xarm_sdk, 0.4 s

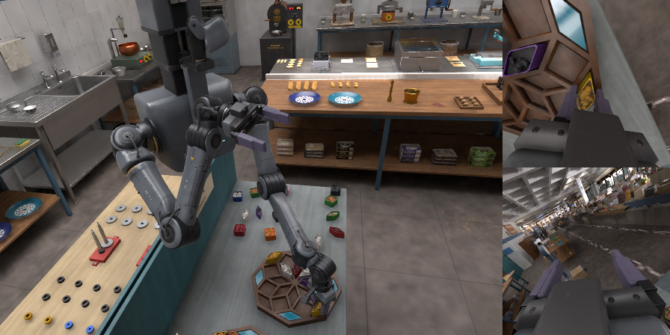R 502 -1 776, 95 30 -8, 27 -93 -26, 94. L 570 120 43, 0 0 -100, 100 -6 0, 34. Base. Camera 1066 -426 1143, -71 44 -55, 57 81 -8
right.set_servo_cartesian([501.7, -0.8, 775.6, -106.4, -74.1, -56.6])
right.set_gripper_position(850)
left.set_servo_cartesian([570.2, 120.1, 43.3, -179.8, 0.1, 86.3])
left.set_gripper_position(310)
base.move(0.0, 0.0, 0.0)

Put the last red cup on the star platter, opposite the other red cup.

right.set_servo_cartesian([501.6, -0.8, 775.8, -106.4, -74.1, -56.6])
left.set_servo_cartesian([569.7, 120.2, 45.7, -179.8, 0.1, 86.3])
left.set_gripper_position(411)
